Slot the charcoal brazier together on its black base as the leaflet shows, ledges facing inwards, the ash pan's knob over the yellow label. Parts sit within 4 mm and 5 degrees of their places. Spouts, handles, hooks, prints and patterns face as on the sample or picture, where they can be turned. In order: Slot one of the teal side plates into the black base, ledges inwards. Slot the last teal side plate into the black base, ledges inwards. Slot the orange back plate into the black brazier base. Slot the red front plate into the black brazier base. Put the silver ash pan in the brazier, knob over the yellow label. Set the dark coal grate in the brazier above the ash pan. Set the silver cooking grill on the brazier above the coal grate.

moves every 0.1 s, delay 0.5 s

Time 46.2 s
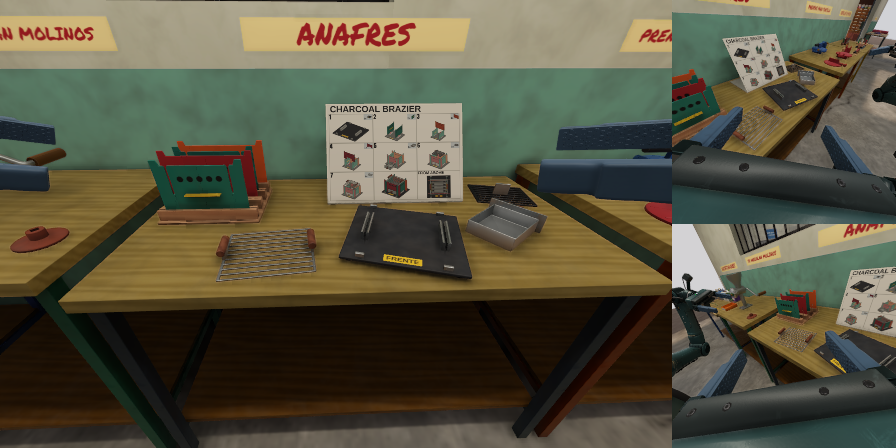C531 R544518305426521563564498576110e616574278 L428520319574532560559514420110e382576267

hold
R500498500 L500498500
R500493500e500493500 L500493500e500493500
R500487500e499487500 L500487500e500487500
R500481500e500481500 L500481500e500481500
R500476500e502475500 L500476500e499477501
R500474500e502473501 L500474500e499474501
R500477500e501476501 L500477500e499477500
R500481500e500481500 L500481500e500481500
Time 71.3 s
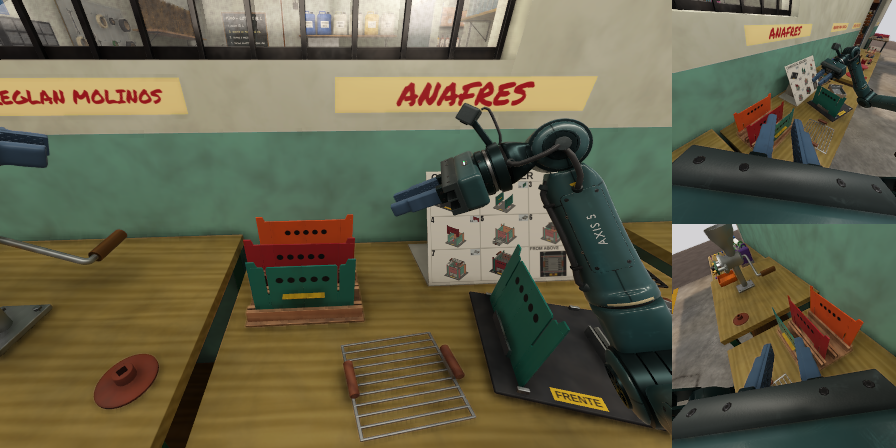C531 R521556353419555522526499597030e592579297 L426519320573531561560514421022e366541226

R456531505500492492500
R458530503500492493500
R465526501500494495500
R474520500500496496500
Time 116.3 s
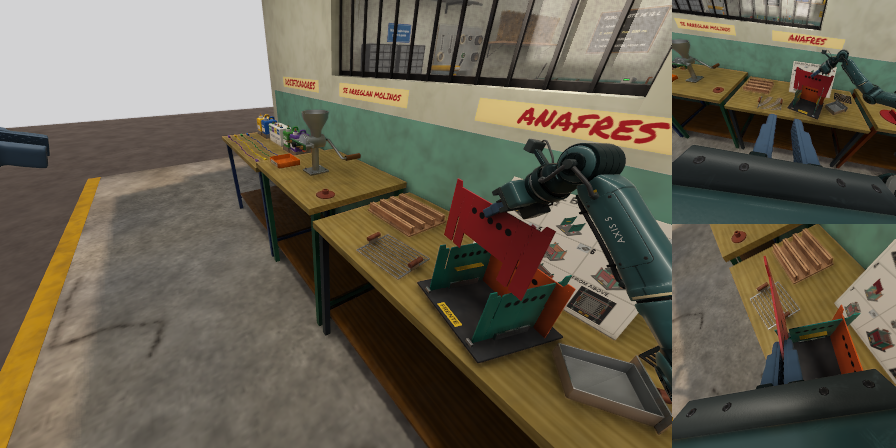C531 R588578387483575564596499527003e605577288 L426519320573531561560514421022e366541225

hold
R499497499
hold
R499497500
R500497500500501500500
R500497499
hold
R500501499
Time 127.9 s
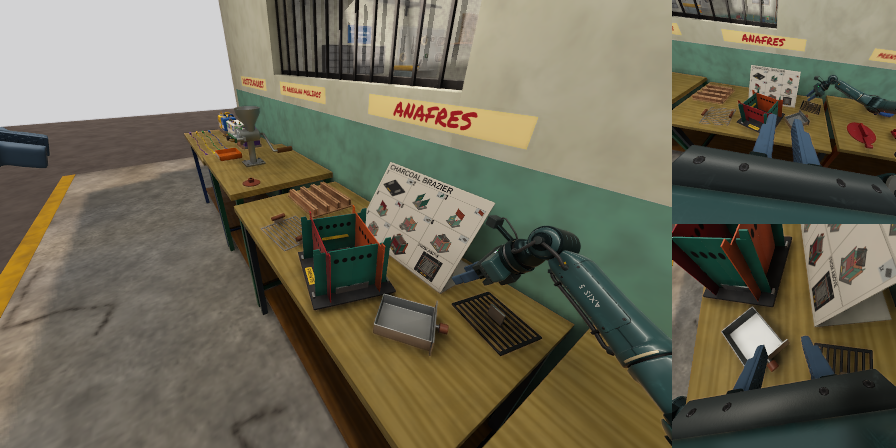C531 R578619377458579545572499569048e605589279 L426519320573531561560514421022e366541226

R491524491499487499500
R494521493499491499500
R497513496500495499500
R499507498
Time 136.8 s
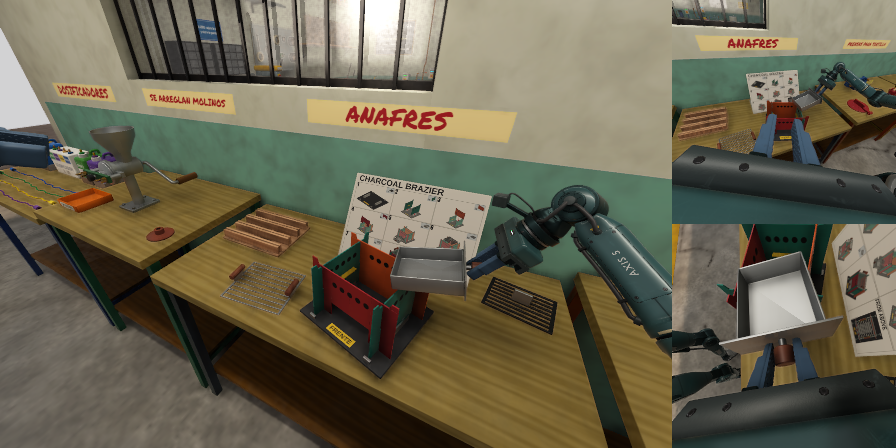C531 R573598362447582520536500593025e610580281 L426519320573531561560514421022e366541226

hold
hold
R500484500
R499468500
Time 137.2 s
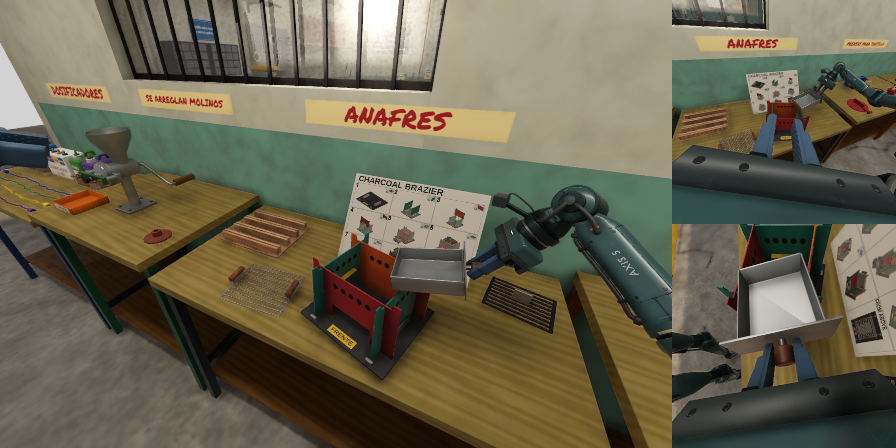C531 R573598362447582520536500593025e611580281 L426519320573531561560514421022e366541226

R494456503501503501500
R487452506501506501500
R477456511500510501500
R468464515500515502500
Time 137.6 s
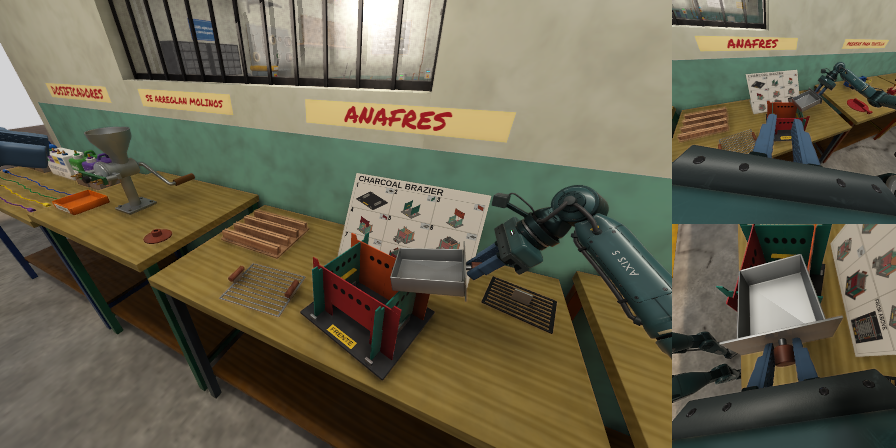C531 R573596362447582520536500593025e610579282 L426519320573531561560514421022e366541226

R462475515501517502500e480497519
R461481514501518502500
R462487512501518502500
R463490510501518502500
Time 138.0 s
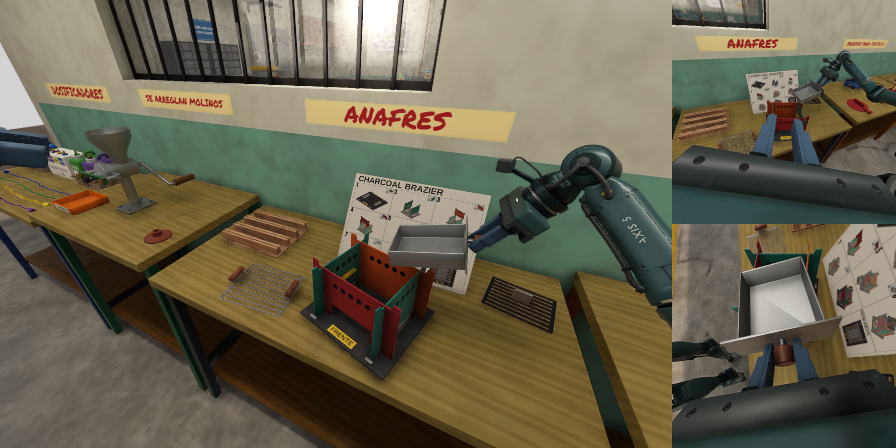C531 R568577365449583525544500590025e608572289 L426519320573531561560514421022e366541226

R463493507501518502500
R463494505501518502500
R465496503501518501500
R466497501501518501500e473500513
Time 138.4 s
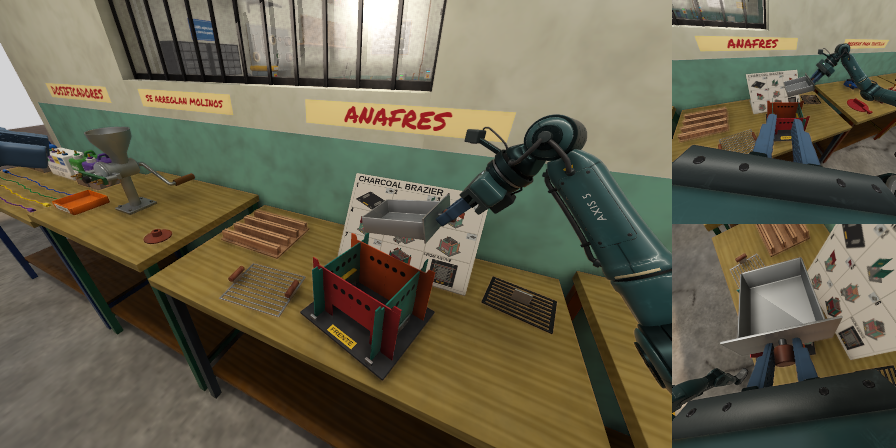C531 R551569371458582539567499574025e600571296 L426519320573531561560514421022e366541226

R466498499501517502500e473502511
R467498496501517502500e476495511
R469498494502517501500e482488510
R469500492502518501500e484483510
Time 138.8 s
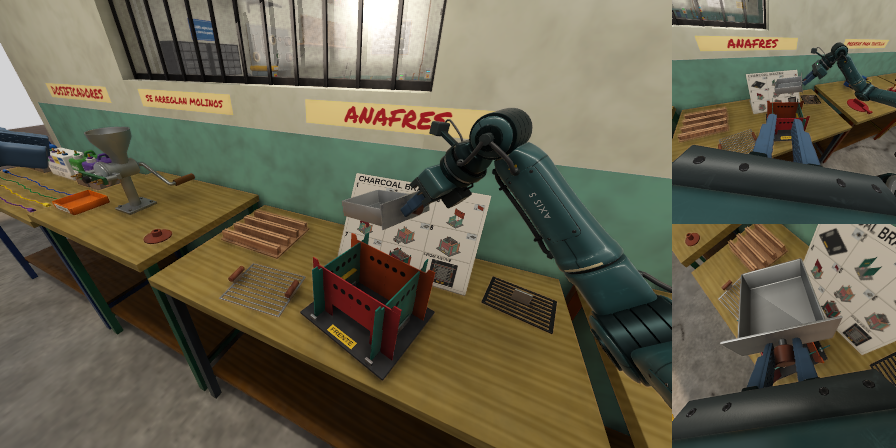C531 R536567374470581550585499552025e590570302 L426519320573531561560514421022e366541226

R470502490501518501500e483481510
R470503488501518501500e480480510
R470504485501518501500e477480509
R471505483502517501500e474480508
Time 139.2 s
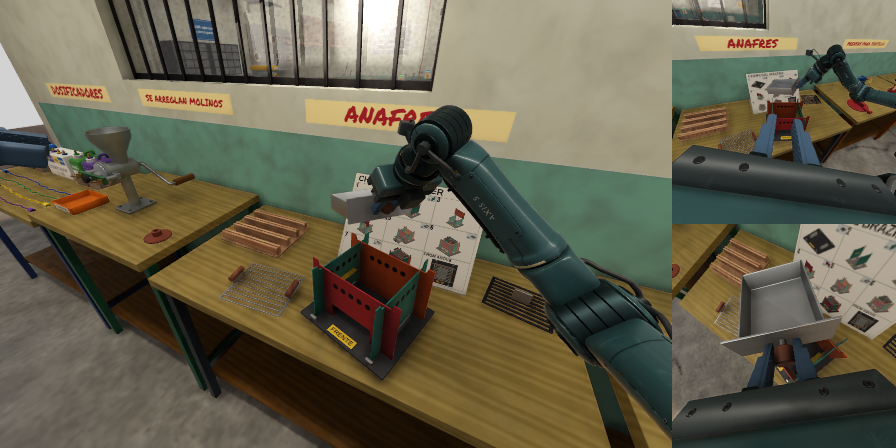C531 R521566372484580558596499527025e580568307 L426519320573531561560514421022e366541226

R472507480502518501500e473481506
R473510478501518501500e469481505
R474512477501518501500e469483503
R474515475501518500500e465485501
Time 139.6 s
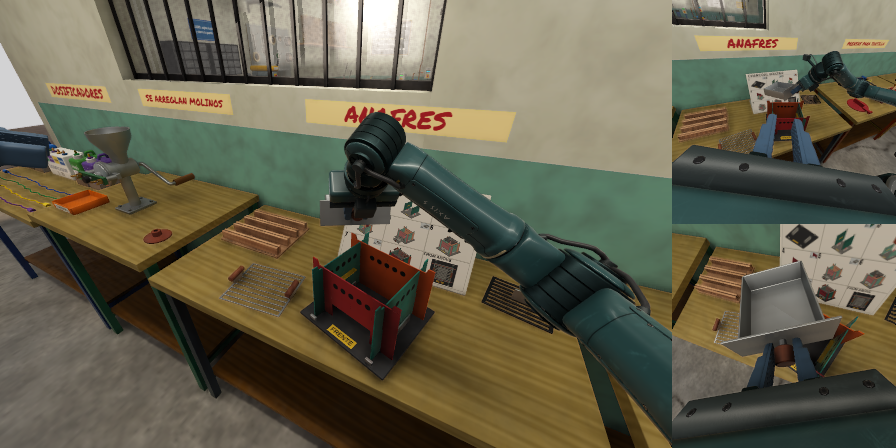C531 R508568367501580561600500499025e571559311 L426519320573531561560514421022e366541226

R475520472501517500500e465487499
R476526470501517500500e465488497
R477532470501517500500e465491495
R480537472501515500500e467495494
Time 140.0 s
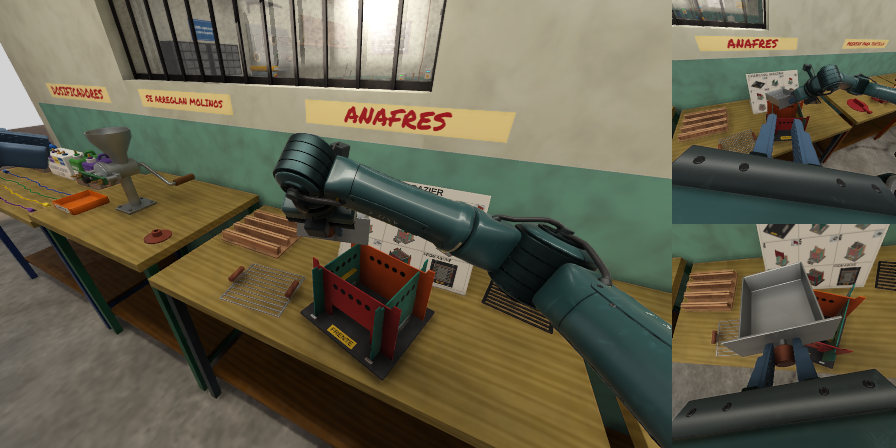C531 R496573358517579559596501472025e558551314 L426519320573531561560514421022e366541226

R484543476501511500500e472499493 Le500499500
R488546482501509500500e476503493
R492550487501507500500e481513493
R495551490501504500500
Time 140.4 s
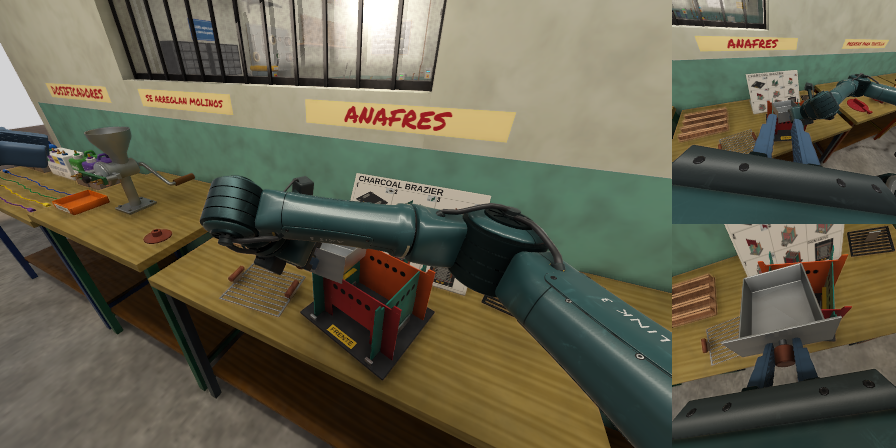C531 R485584346533578553585500447025e542546312 L426519320573531561560514421022e366541226

R496551494501502500500
R498551496501502500500
R498552497
R499550498e489534487
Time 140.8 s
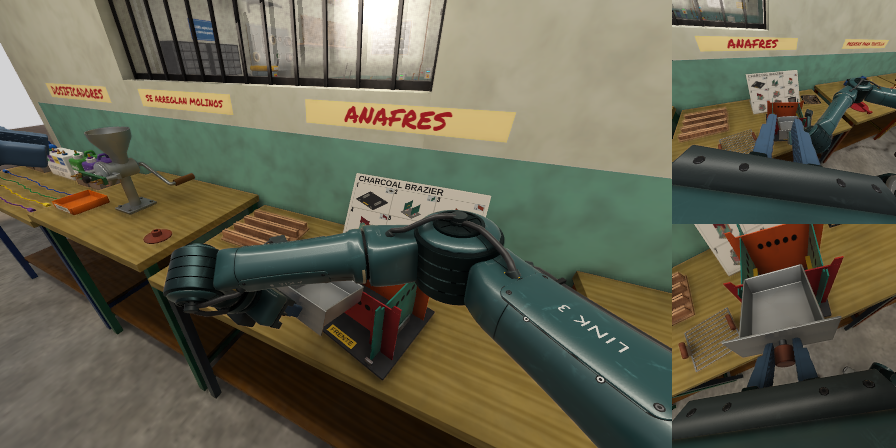C531 R480605338540578548576501435025e532549309 L426519320573531561560514421022e366541226

R499542499e490530487
R500532499e491520490
R500521499
R501512500
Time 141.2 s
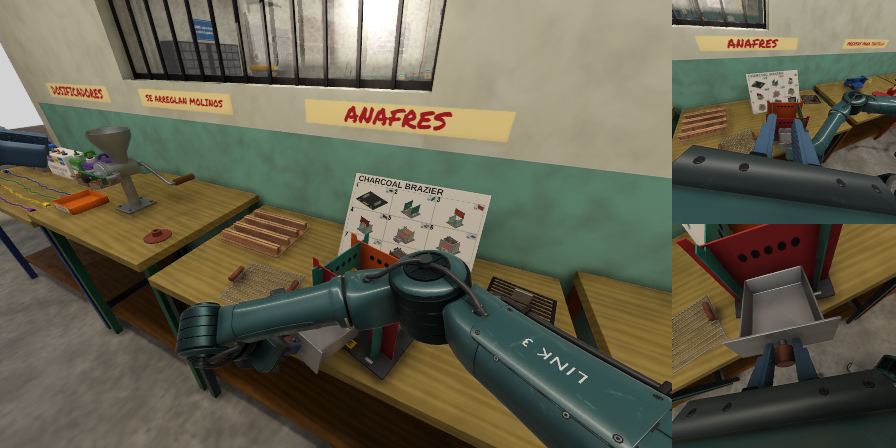C531 R479628336541578547574502433025e528562306 L426519320573531561560514421022e366541226

R500505500
hold
R500501499498501500500
hold
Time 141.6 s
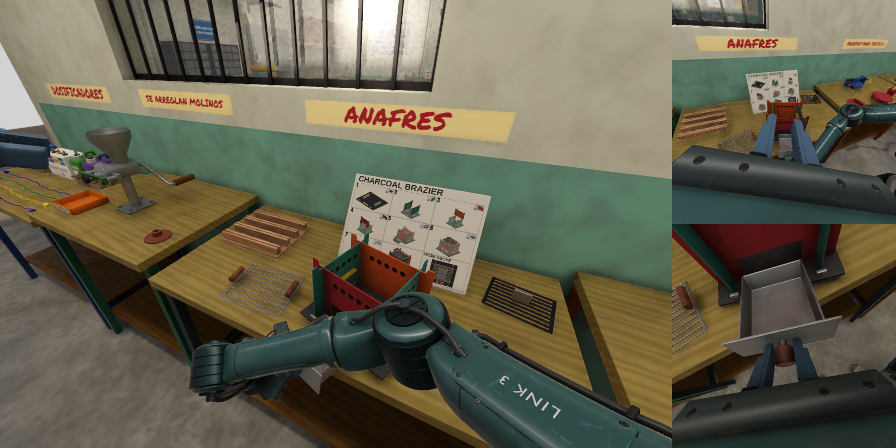C531 R478643335542577548574502433025e524572301 L426519320573531561560514421022e366541226

hold
hold
hold
hold
